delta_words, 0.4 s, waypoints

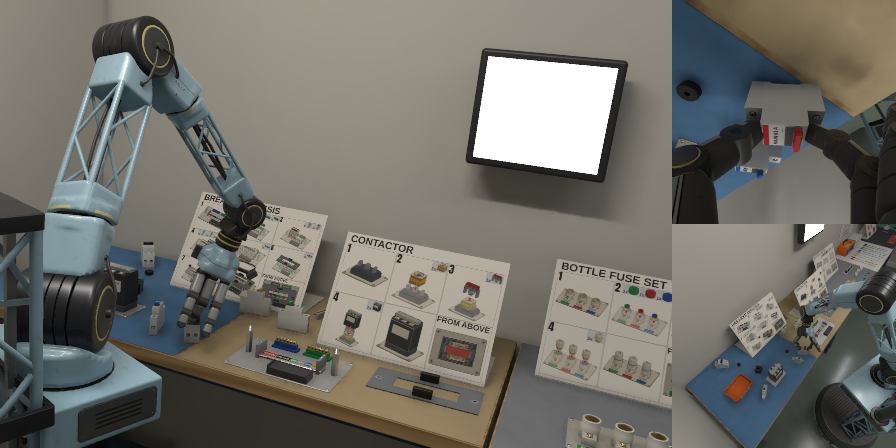R -283 607 1509, -37 93 -8, 22 1 -98, 38, tips 0 -32 175, 30 107 171, 0 29 177, -30 109 169. Base. Camera 680, 2 23 97, 99 -11 0

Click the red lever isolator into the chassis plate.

R right 6 up 28 near 3 cw 1 close 15t500536485i500501499m500448472r500491505 B500500500
